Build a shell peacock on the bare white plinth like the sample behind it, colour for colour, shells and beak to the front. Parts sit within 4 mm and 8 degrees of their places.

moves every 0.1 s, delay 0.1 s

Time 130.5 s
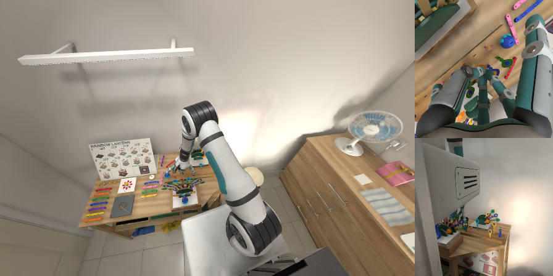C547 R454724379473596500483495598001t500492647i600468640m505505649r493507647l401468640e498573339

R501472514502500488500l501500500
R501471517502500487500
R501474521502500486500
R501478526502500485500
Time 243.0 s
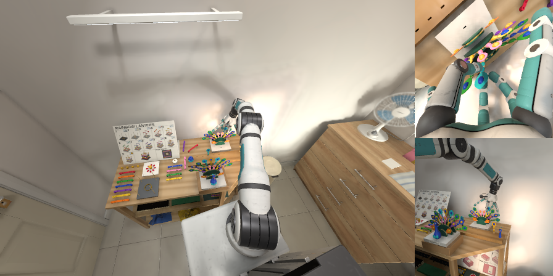C548 R535699455469595500483494598020t500482646i607465634m511514647r489514647l391464633e547600361

Ri504499496r500501500
hold
Ri501500499l499500499
hold
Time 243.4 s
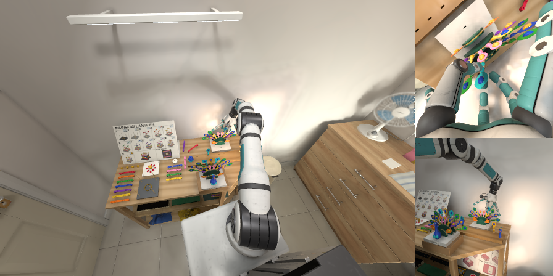C548 R535699455469595500483494598021t500482646i612464630m511515647r489515647l388464630e547600361

hold
R502491499l498499498
R505481498
R508472498l498499498
R506469496500500499500
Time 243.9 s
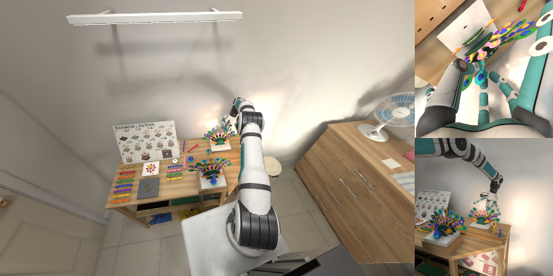C548 R536695455469595500483494598021t500482646i613463629m511515647r489515647l388464630e547597360

R497474488500500498500
R486482477500500497500
R475490466501500494500
R469496459501500492500
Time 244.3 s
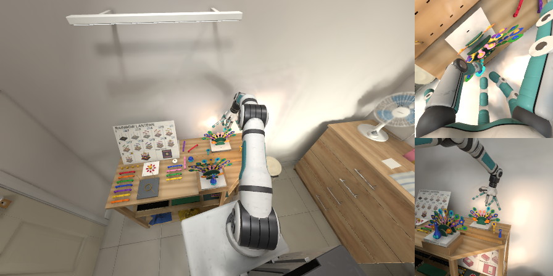C548 R535685450472596501483494598021t500482646i613464629m511515647r489515647l387463629e545585356

R465501456501501491500
R465506456500501491500
R466512457500500490500
R467517459500500490500
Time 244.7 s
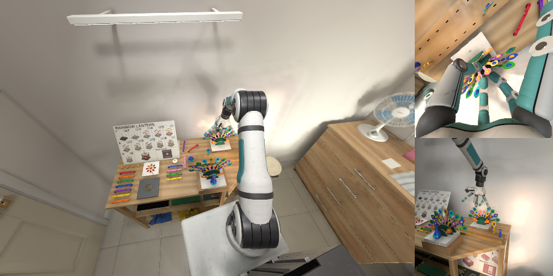C548 R521686430486599503484495599021t500482646i613464629m511515647r489515647l387463629e533565344

R469521461500501492500
R472524464501501493500
R479523472500500495500
R486519482500500497500
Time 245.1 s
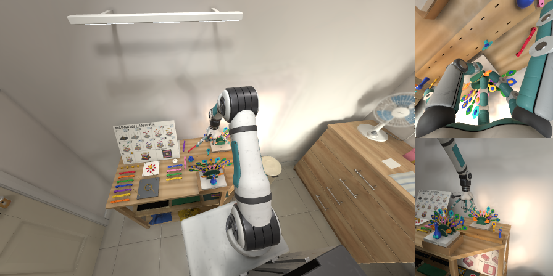C548 R510695416497600504484495599021t500482646i613464629m511515647r489515647l387463629e526562341

R494511491
hold
R501499500500500500500
hold
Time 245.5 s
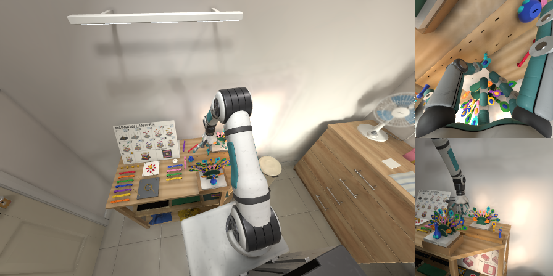C548 R506700411500600504484496599021t500482646i613464629m511515647r489515647l387463629e523563341

hold
R501499499
hold
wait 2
R499506498
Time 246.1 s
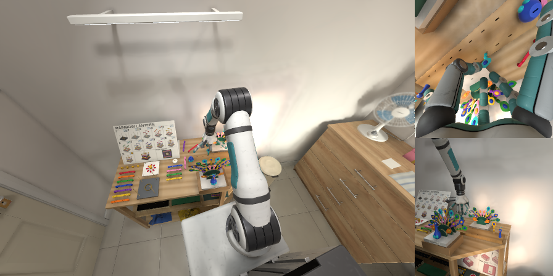C548 R506700411500600504484496599021t500482646i613464629m511515647r489515647l387463629e523563341

R497514497501499500500
R497519498
R498519499
R499519500
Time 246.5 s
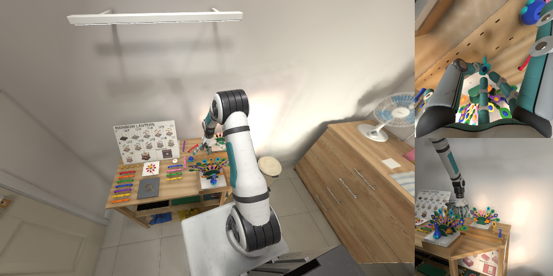C548 R505706411500600505483495598021t500482646i613464629m511515647r489515647l387463629e522565343

R499517500
R500510499
R500503499
hold
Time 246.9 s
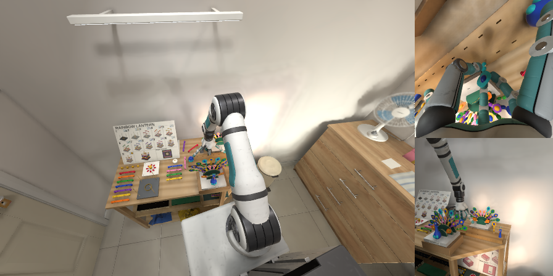C548 R504712411500600505483495598021t500482646i613464629m511515647r489515647l387463629e521570346

Rt500501501m498498500r501498500
Rt500504501m496496500r503496500
Rt500505500m496496500r503496500
Rt500506499m496495499r504495499
Rt500506499m497495499r504495499
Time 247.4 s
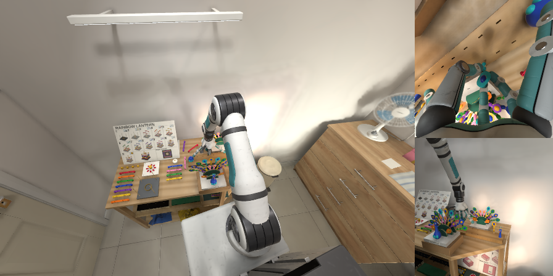C548 R504712411500600505483495598014t500485647i613464629m509512647r491513647l387463629e521570346

Rt500505500m497495500r503496500
Rt500504500m497496500r503496500
Rt500504500m495495501r504495500
Rt500501500m497498500r505494501
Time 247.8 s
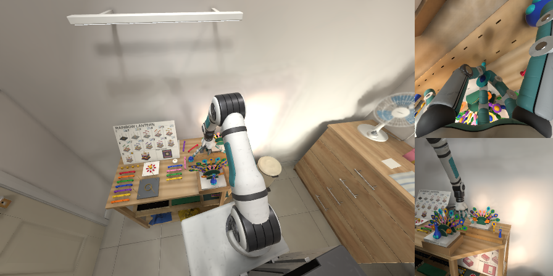C548 R504712411500600505483495598004t500491647i613464629m507508648r493508648l387463629e521570346

Rt500503498i499500501m496496496r504497497l501500501
Rt500505497i495501504m496495495r504496495l504501504
Ri494502505l506502505
Ri494502505l506502505
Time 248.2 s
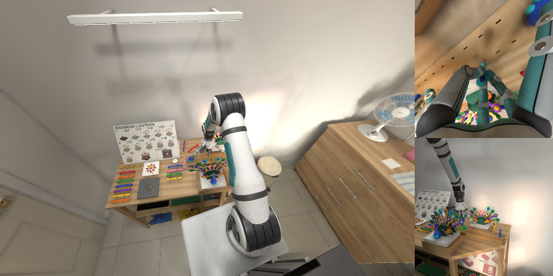C548 R504712411500600505483495598002t500492647i611464630m506507648r493507649l388463630e521570346

Rt500504498i494502505r504497497l505502504
Ri494502504l506502505
R501497499i494502504l506502505
R501489499i494502504m495495496r504496497
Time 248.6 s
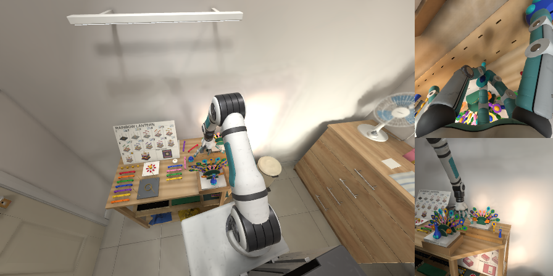C548 R504712411500600505483495598002t500492647i604466637m506507648r493508648l395466636e521570346

R501479499l501500500
R502471502t500504497l498500498
R503466507l499500499
R504462517m496496497l503501502
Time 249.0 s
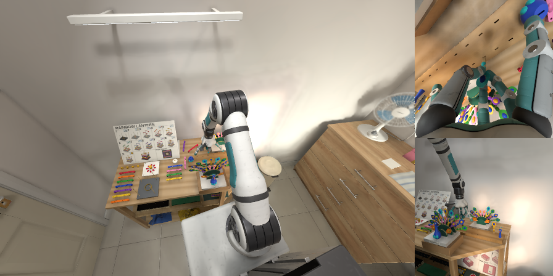C548 R504705411500600505483495598002t500492647i598468640m506507648r493507647l399467639e521566343

R504460525500500499500
R505461532500500497500
R506465535501500494500
R507470539501500491500
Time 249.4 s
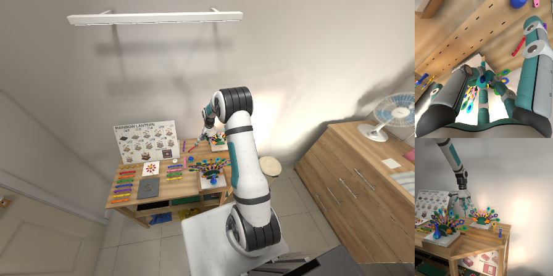C547 R506689421502600505483495598002t500492646i598468640m506507648r493507647l401468640e523562341

R508475541502500489500
R509484542502500489500
R510494540502500490500
R511508533502500491500
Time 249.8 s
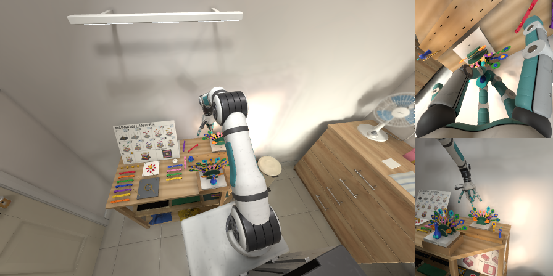C548 R509678439516598507482496598002t500492646i598468640m506507648r493507647l401468640e521570346

R511518525502500493500
R509523515502500494500
R508523508502500496500
R506519503501500497500
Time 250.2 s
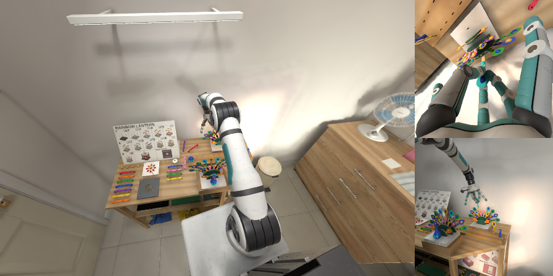C548 R513685450527596509482496598002t500492646i598468640m506507648r493507647l401468640e519584353

R505515501
R503508500501500499500
R502502499
hold
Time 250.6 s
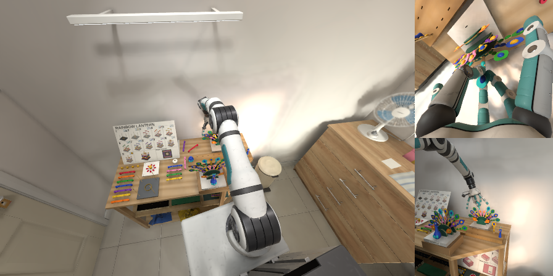C548 R515692452530595510482495598002t500492646i598468640m506507648r493507647l401468640e519589355

hold
hold
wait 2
R500500499501499499500
R500501499502498499500
